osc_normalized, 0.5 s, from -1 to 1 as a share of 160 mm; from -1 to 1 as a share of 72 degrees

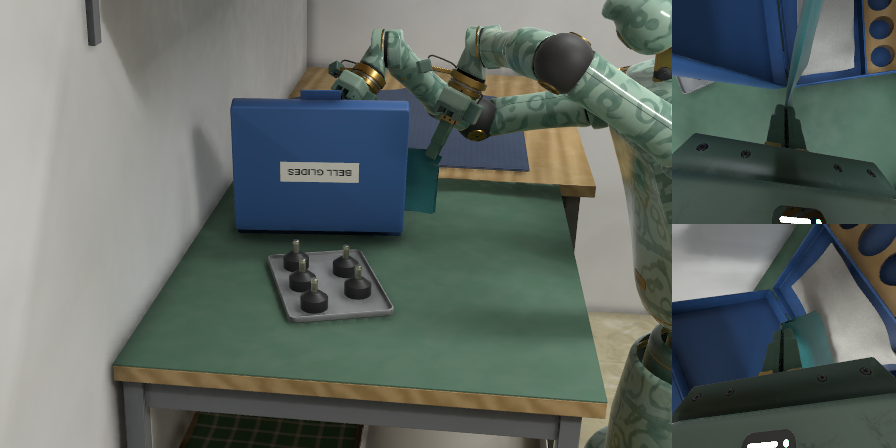R 755 -143 166, 56 39 -73, -35 -69 -64, 2. L 564 -51 167, 41 9 -91, -37 -89 -26, 2. Base. Camera 830 1767 747, -5 -93 -37, -100 4 2

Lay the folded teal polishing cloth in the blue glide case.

[0.459, 0.235, 0.015, -0.059, -0.204, 0.123, 1.00, 0.366, -0.200, 0.011, -0.106, -0.105, 0.232, 1.00, 0.000, 0.000, 0.000]
